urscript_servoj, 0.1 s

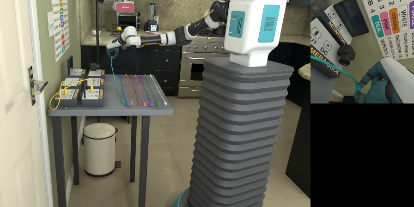R joints 2 62 73 16 -51 24, 391 -760 986, -15 -51 -85, 88 -46 12, 1, tips 15 35 124, 16 57 126, 6 45 63, -10 43 56, -22 42 51. Torso joints 415. Base. Camera 960 977 1338, -43 -83 -34, -90 44 6
servoj([0.0310, 1.0812, 1.2767, 0.2815, -0.8838, 0.4114])
rq_move(252)
set_thumb([0.015, 0.035, 0.124])
set_index([0.016, 0.057, 0.126])
set_middle([0.006, 0.045, 0.063])
set_ring([-0.010, 0.043, 0.056])
set_little([-0.022, 0.042, 0.051])
set_torso([0.415])
set_base([0.000, 0.000, 0.0000])

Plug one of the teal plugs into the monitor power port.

servoj([0.0403, 1.1256, 1.2763, 0.4117, -0.8813, 0.4812])
rq_move(254)
set_thumb([0.016, 0.045, 0.121])
set_index([0.017, 0.048, 0.123])
set_ring([-0.010, 0.042, 0.057])
set_little([-0.021, 0.042, 0.051])
